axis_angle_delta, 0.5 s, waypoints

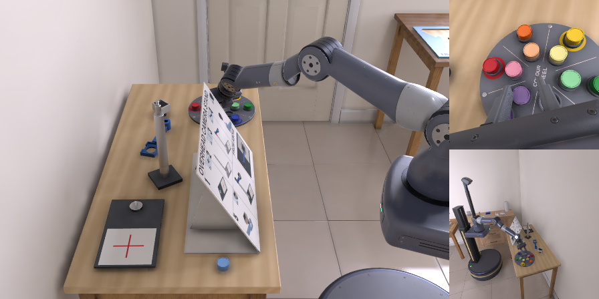R 771 -348 48, 44 -45 -77, -69 -72 2, 40. Base. Camera 263 974 898, 27 -75 -60, -94 -34 0

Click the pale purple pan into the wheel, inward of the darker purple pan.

position: 0.6 0.8 -1.3; rotation: 0.74 -0.67 0.00 2.2
base: 0.0 0.0 0.0
